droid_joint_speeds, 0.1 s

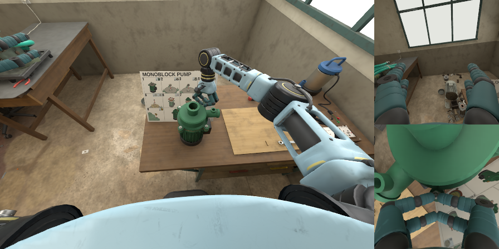R joints 76 16 -77 53 84 -102 -12, 534 -127 190, -30 1 -95, 64 75 -19, 3, tips 19 -10 110, 19 9 108, -19 6 108, -19 -5 108. L joints -7 47 47 137 -128 60 -83, 477 426 527, 100 4 -7, 3 -99 -14, 112, tips 19 66 131, 19 -66 131, -19 -66 131, -19 66 131. Torso joints 769. Base. Camera 123 -4 675, 53 -4 -84, -8 -100 0

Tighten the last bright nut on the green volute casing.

[-0.09, 0.11, 0.13, 0.18, -0.02, -0.07, 1.61, 1.00, 0.000, -0.011, 0.005, 0.000, 0.020, 0.009, 0.000, 0.010, 0.010, 0.000, -0.019, 0.010, 0.00, 0.01, -0.01, 0.00, -0.01, 0.00, 0.01, 0.00, 0.000, 0.000, 0.000, 0.000, 0.000, 0.000, 0.000, 0.000, 0.000, 0.000, 0.000, 0.000, 0.000, 0.000, 0.000, 0.00]
